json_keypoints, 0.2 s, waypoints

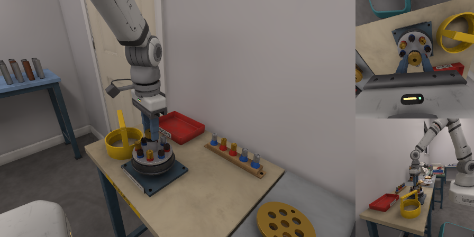R 420 255 940, 0 0 -100, -4 100 0, 34. Base. Camera 227 -193 1243, 47 74 -47, 84 -54 -1
{"arm": {"points": [419.8, 255.0, 1059.9, 421.0, 228.0, 939.9, 418.6, 282.5, 940.0]}, "base": [0.0, 0.0, 0.000]}

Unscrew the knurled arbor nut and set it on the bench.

{"arm": {"points": [419.4, 253.9, 1062.5, 423.9, 245.0, 942.5, 416.5, 264.1, 942.6]}, "base": [0.3, 0.0, 0.000]}
